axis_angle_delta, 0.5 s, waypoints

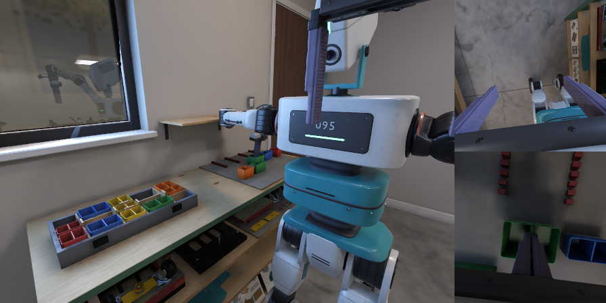R -336 -585 54, 0 -14 -99, -100 0 0, 2. L 414 150 413, 0 0 -100, 0 -100 0, 128. Base. Camera 710 204 443, -68 -68 -26, -71 71 -2

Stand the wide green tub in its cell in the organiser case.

right position: 0.8 0.2 6.2; rotation: -0.24 0.88 -0.41 0.1; gripper: 0.0
base: 0.0 0.0 0.0
